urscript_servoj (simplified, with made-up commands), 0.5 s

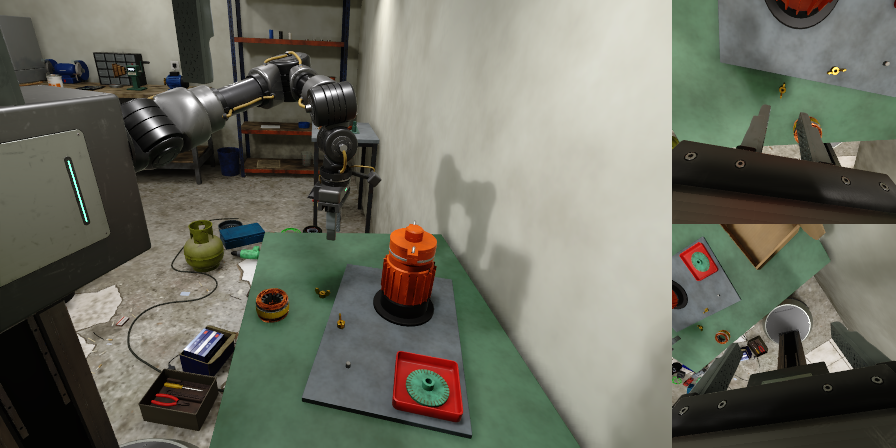R joints 167 -6 -147 82 -25 84 -171, 452 -64 1354, 0 0 -100, 0 -100 0, 110. L joints 138 72 -137 127 -82 10 149, 365 471 978, 0 1 -100, 16 -99 -1, 34. Torso joints 719. Base. Camera 647 -216 1372, -33 83 -45, 92 39 4
right: servoj([2.9099, -0.0982, -2.5590, 1.4241, -0.4326, 1.4608, -2.9839])
right: rq_move(0)
left: servoj([2.4008, 1.2567, -2.3838, 2.2216, -1.4274, 0.1693, 2.6064])
left: rq_move(177)
set_torso([0.719])
set_base([0.000, 0.000, 0.0000])

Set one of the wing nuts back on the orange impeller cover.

right: servoj([2.9125, -0.1005, -2.5625, 1.4167, -0.4326, 1.4691, -2.9871])
left: servoj([1.8923, 1.3185, -2.2509, 2.1934, -1.2232, -0.1438, 2.5354])
set_torso([0.717])
set_base([0.000, 0.000, 0.0002])
